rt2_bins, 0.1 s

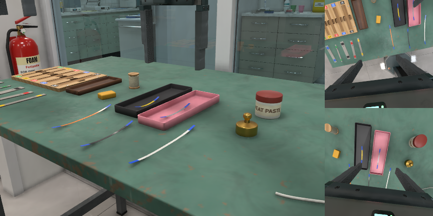R 679 69 135, 2 0 -100, 6 -100 0, 128. L 466 340 250, 0 0 -100, 0 -100 0, 128. Camera 157 -372 272, 69 63 -34, 67 -74 -2

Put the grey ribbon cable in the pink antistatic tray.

0 128 128 128 128 128 128 0 128 128 128 128 128 128 0
